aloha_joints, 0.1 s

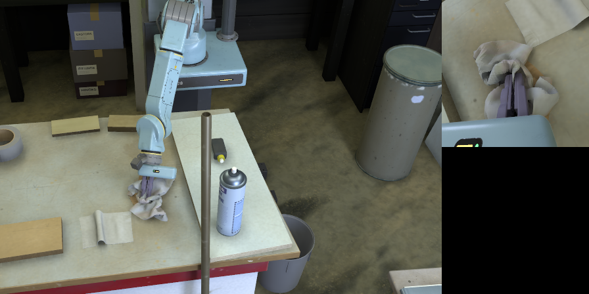R joints 11 58 -10 82 124 8 58, 762 -223 882, 67 -21 -71, -30 -95 1, 2. Torso joints 541. Base. Camera 1819 -279 2034, -72 18 -67, 19 98 6
[0.200, 1.010, -0.182, 1.431, 2.166, 0.145, 1.008, 0.03, 0.541, 0.000, 0.000, 0.000]

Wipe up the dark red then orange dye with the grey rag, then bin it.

[0.135, 1.027, -0.203, 1.410, 2.195, 0.114, 1.045, 0.00, 0.541, 0.000, 0.000, 0.000]
